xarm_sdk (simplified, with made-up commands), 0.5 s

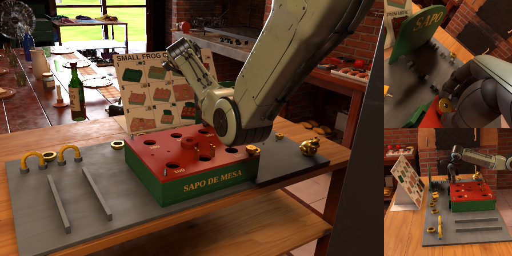R 690 -47 109, 1 0 -100, 34 -94 0, 14, tips 12 39 147, 32 74 149, 7 70 148, -13 51 68. Base. Camera -285 308 522, 88 -27 -39, -28 -96 3
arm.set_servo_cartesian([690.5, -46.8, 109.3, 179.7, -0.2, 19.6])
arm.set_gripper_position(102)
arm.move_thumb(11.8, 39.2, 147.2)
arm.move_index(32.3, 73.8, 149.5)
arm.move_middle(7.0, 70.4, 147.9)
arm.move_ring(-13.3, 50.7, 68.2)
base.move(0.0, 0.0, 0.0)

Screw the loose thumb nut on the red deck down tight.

arm.set_servo_cartesian([692.7, -47.0, 110.2, 179.8, 0.1, 9.0])
arm.set_gripper_position(3)
arm.move_thumb(29.7, 68.6, 136.2)
arm.move_index(28.4, 58.5, 143.9)
arm.move_middle(6.9, 61.2, 143.4)
arm.move_ring(-14.3, 51.4, 67.7)
